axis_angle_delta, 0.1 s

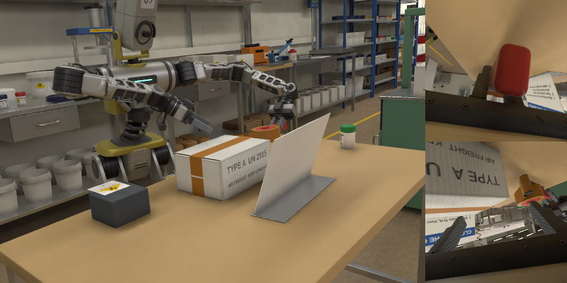R 384 97 167, 40 71 -57, -87 49 0, 110. L 341 446 81, 26 -72 -65, 96 26 9, 22. Base. Camera 1532 -648 455, -81 54 -24, 57 82 -7

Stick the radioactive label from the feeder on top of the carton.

right position: 0.0 0.0 0.0
left position: -0.5 0.4 -2.8; rotation: -0.44 0.85 0.27 5.0; gripper: 0.1
base: 0.0 0.0 0.0
